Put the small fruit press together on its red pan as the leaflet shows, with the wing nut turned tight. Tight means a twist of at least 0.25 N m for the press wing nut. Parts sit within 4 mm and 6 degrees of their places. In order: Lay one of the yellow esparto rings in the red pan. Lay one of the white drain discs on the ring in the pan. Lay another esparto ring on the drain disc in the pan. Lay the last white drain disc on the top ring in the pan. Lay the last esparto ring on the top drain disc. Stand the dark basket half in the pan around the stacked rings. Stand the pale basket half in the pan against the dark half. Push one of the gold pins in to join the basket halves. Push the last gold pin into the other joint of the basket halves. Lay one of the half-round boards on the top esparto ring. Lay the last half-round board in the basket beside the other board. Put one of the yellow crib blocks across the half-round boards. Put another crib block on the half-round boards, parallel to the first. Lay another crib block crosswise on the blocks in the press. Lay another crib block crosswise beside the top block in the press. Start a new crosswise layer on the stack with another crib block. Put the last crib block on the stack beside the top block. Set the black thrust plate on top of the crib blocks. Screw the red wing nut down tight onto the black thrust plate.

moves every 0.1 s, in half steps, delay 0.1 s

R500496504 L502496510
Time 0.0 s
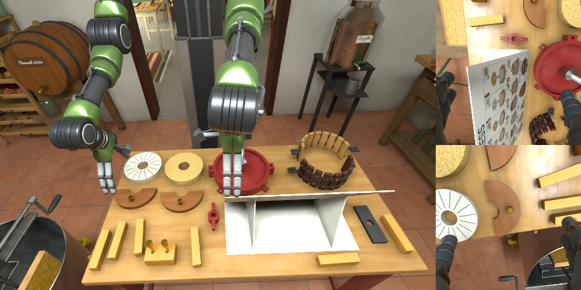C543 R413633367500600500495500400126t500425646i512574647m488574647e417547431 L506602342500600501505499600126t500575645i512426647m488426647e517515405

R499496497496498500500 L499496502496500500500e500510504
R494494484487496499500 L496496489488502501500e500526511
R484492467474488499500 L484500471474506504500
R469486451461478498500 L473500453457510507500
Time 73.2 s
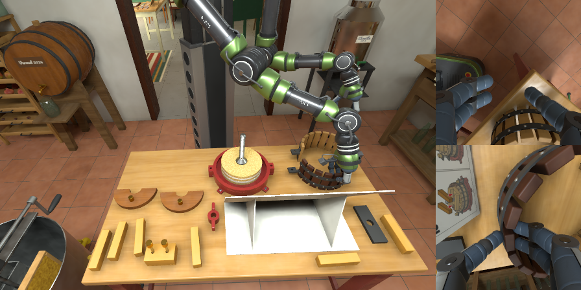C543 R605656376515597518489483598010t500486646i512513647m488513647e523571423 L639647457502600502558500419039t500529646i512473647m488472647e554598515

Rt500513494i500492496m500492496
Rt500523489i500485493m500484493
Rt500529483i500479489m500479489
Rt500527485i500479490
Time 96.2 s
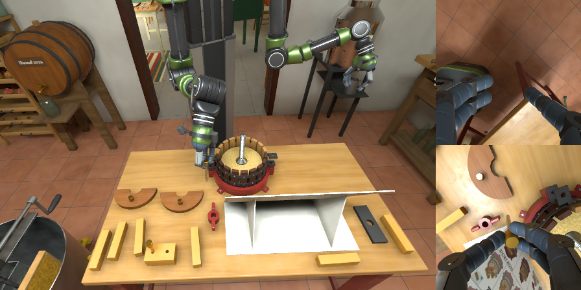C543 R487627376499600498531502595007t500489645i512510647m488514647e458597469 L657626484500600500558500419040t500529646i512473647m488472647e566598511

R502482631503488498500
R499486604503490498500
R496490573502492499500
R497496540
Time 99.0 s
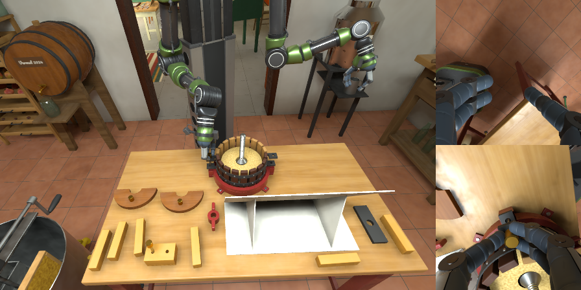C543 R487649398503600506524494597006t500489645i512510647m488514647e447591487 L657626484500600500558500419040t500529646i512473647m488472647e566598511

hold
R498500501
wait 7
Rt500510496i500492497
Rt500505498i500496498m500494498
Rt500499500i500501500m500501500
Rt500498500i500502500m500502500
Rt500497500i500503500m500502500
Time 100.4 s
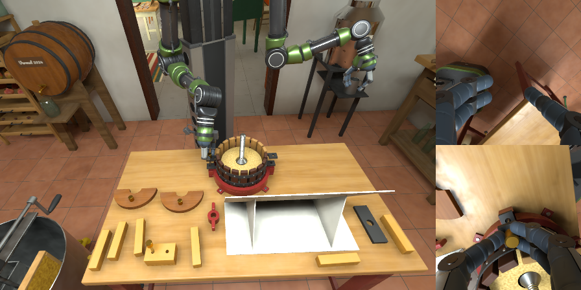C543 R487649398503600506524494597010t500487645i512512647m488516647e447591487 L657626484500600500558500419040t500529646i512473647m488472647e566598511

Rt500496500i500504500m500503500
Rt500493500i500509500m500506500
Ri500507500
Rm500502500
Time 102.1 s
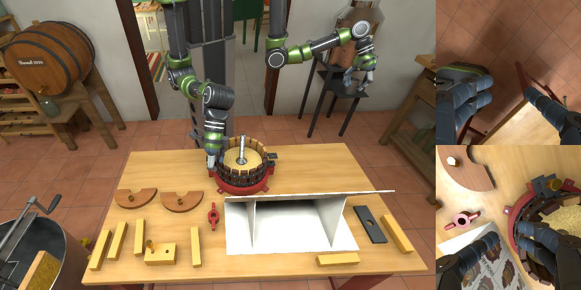C543 R494637370502600505531495595024t500479645i512520647m488520647e462598460 L657626483500600500558500419040t500529646i512473647m488472647e566598511

R430514381495514503500
R405518394495514503500
R388518405495514503500
R382518409495514503500
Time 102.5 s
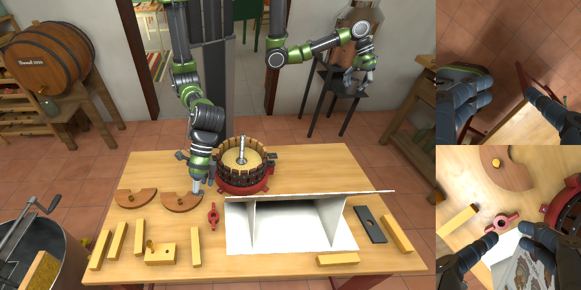C543 R480640349501600503539497592024t500479645i512520647m488520647e466598447 L657626484500600500558500419040t500529646i512473647m488472647e566598511

R378520411495514503500
R382520409495514503500
R387520403495514503500t500499500
R398522401495514503500t500498500i500502500m500502500
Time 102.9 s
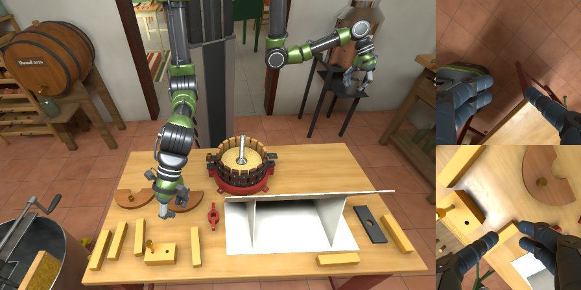C543 R459643332500600501547499588024t500479645i512520647m488520647e465596433 L657626484500600500558500419040t500529646i512473647m488472647e566598511

R412524404495514503500
R434524421495512503500
R457520442495508503500
R475512468
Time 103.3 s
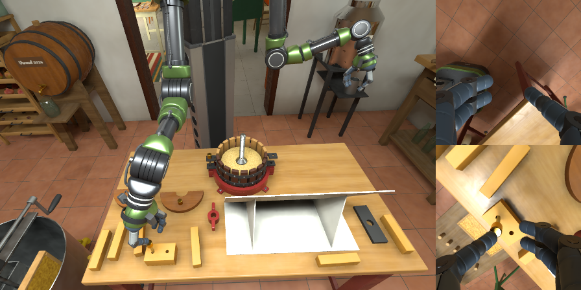C543 R446647317498600499554501584028t500477645i512522647m488522647e462591419 L657626483500600500558500419040t500529646i512473647m488472647e566598511

R490506488
R496500498
hold
hold
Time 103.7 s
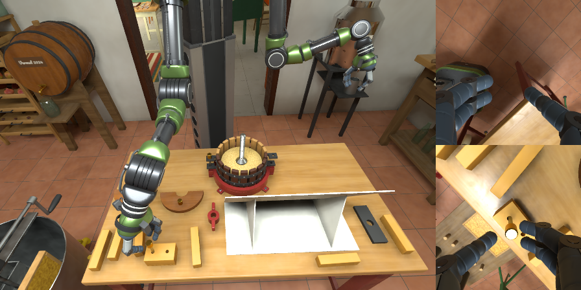C543 R445648315498600498554503584028t500477645i512522647m488522647e462590417 L657626484500600500558500419040t500529646i512473647m488472647e566598511

hold
R499504503
R499510503
R500518504
R501520502499500503500t500504500i500495500m500495500
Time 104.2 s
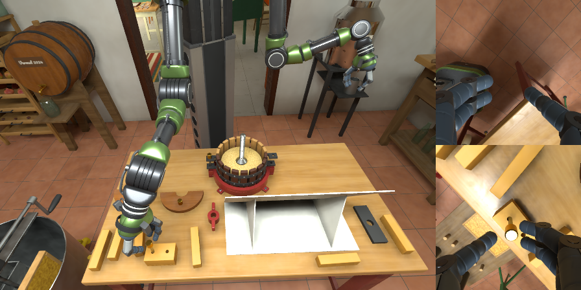C543 R445650315498600498554503584028t500477645i512522647m488522647e462590417 L657626484500600500558500419040t500529646i512473647m488472647e566598511

R501518502t500505500i500494500m500494500
R501512502t500505500m500494500
Rt500505500i500494500m500494500
Rt500505500i500494500m500494500
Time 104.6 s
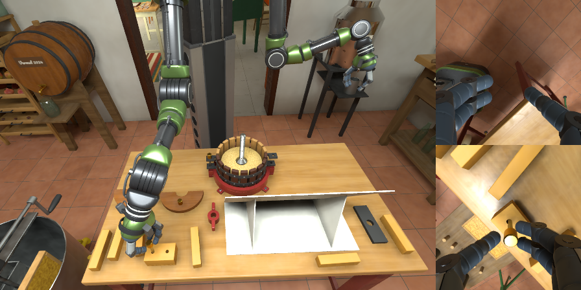C543 R445653315496600498554504584016t500483645i512516647m488516647e462590417 L657626484500600500558500419040t500529646i512473647m488472647e566598511

R498500501t500505500i500494500m500494500
Rt500505500i500494500m500494500
Rt500502499i500498499m500497499
Rt500507497i500495497m500494497
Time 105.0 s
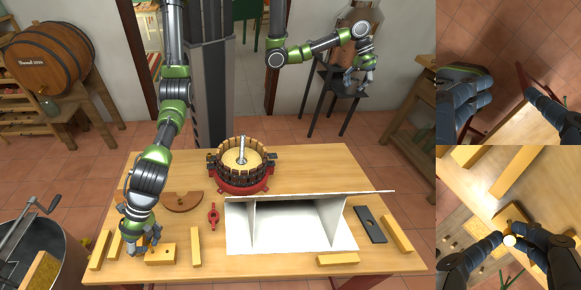C543 R445653315496600498554504584010t500485646i512512647m488512648e462590417 L657626484500600500558500419040t500529646i512473647m488472647e566598511

Rt500512494i500491495m500491495
R499498503t500513494i500490496m500490495
R499492503m500490496
R499484503
R501468502
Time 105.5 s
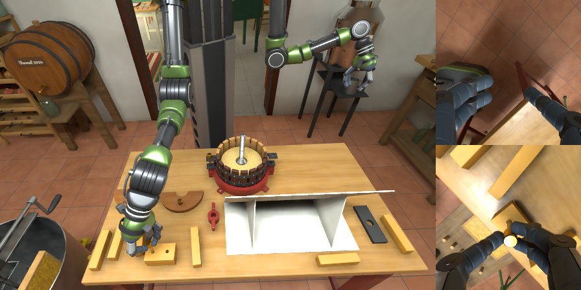C543 R445652315496600498554504584007t500487645i512511646m488512647e462590417 L657626484500600500558500419040t500529646i512473647m488472647e566598511

R501452502m500489496
R507436507
R517428515500498500500
R541432536502494499500
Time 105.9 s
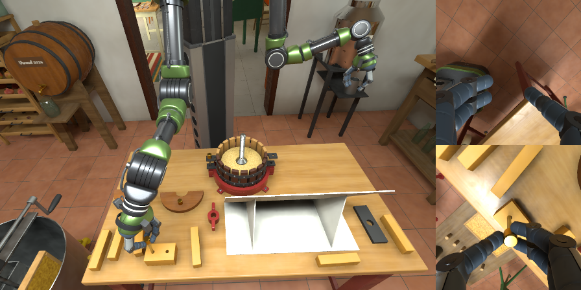C543 R446644316496600498554504584007t500487645i512511646m488512647e462591419 L657626484500600500558500419040t500529646i512473647m488472647e566598511

R566440556502488499500
R590454576502484499500
R606462587502482499500
R615468593502482499500
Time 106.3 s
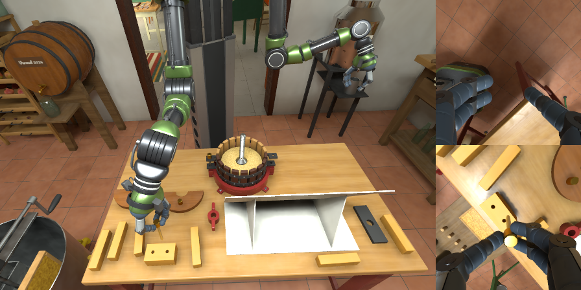C543 R458634326497600498548503588007t500487645i512511646m488512647e466595429 L657626484500600500558500419040t500529646i512473647m488472647e566598511

R617468596502482499500
R617470596503482498500
R616470595503480498500
R616470595503480498500
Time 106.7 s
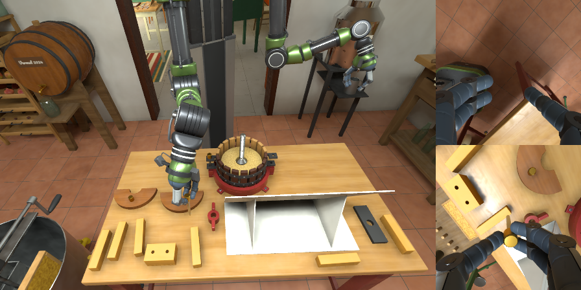C543 R479628342497600498537503593007t500487645i512511646m488512647e468597442 L657626484500600500558500419040t500529646i512473647m488472647e566598511

R614468596503480498500
R616468598503482498500
R617470596503482498500
R617472596501482497500
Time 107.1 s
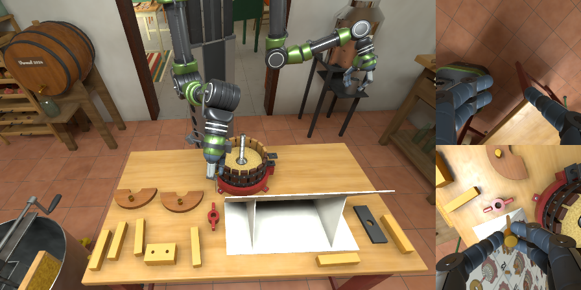C543 R500623359498600499526502597007t500487645i512511646m488512647e468598449 L657626484500600500558500419040t500529646i512473647m488472647e566598511

R618476594501480497500
R617482596503480498500
R617490596503480498500
R617498596503480498500
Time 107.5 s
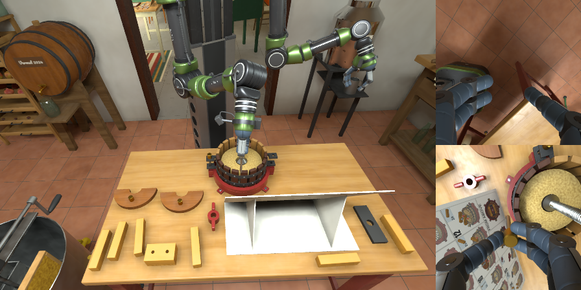C543 R521619376498600499514501599007t500487645i512511646m488512647e469598451 L657626484500600500558500419040t500529646i512473647m488472647e566598511

R616506595502480496500
R610516589503482498500
R599524579503484498500
R574528562502488499500
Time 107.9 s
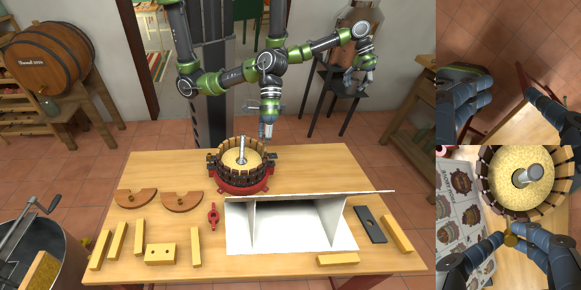C543 R541620393499600500503500600007t500487645i512511646m488512647e474598450 L657626484500600500558500419040t500529646i512473647m488472647e566598511

R550524542501492497500
R525514522
hold
hold
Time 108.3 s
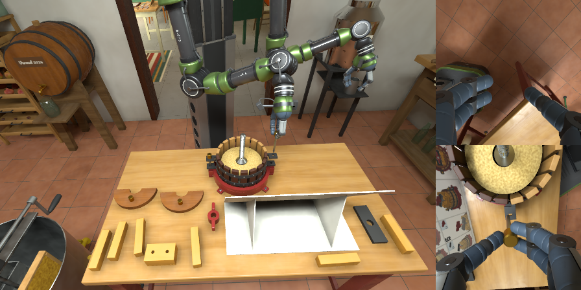C543 R550624400500600500498500600007t500487645i512511646m488512647e476598450 L657626484500600500558500419040t500529646i512473647m488472647e566598511

R498500501
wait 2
R497500499503500501500
R497504499506500501500
R497508499508500502500
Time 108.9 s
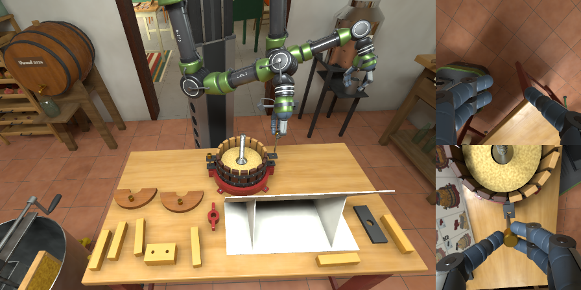C543 R550624400500600501498499600007t500487645i512511646m488512647e476598450 L657626484500600500558500419040t500529646i512473647m488472647e566598511

R497512499507500503500
R497518499
R497524499
R496530500
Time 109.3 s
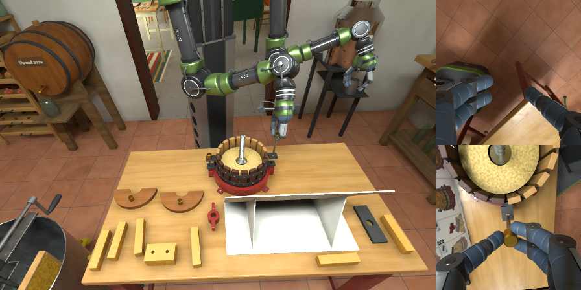C543 R550627399498600505498495600007t500487645i512511646m488512647e477598450 L657626484500600500558500419040t500529646i512473647m488472647e566598511

R497532502
R497538502
R498546501
R497548499
